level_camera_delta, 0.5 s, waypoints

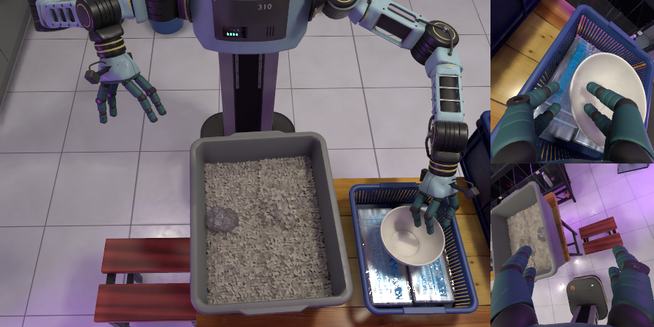R -253 791 579, 18 83 -53, -92 33 21, 112, tips 19 -66 131, 19 66 131, -19 66 131, -19 -66 131. L 452 999 408, 0 80 -60, -85 -32 -42, 38, tips 19 28 132, 19 -26 132, -19 -26 132, -19 26 131. Camera 1921, 0 87 50, 100 0 0

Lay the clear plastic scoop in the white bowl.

R500500500500500500499i500500500m500500500r500501500 L450434514504490510542t500520500i500478500m500478500r500522500
